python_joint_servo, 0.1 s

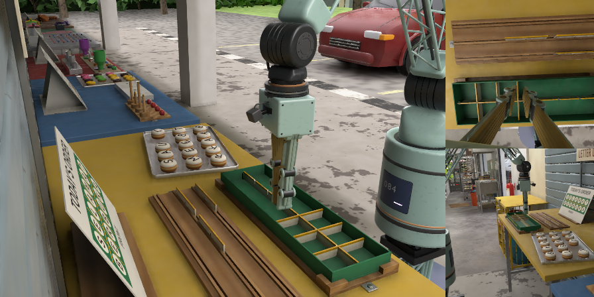R joints -16 32 108 0 40 26, 720 195 84, 0 0 -100, -18 -98 0, 20. Torso joints 24. Camera 1198 912 532, -39 -85 -36, -91 42 -1
arm.servo_j([-0.273, 0.554, 1.887, 0.007, 0.701, 0.450])
arm.gripper.move(0.020)
torso.move(0.024)

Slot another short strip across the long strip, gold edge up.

arm.servo_j([-0.258, 0.573, 1.847, 0.007, 0.722, 0.600])
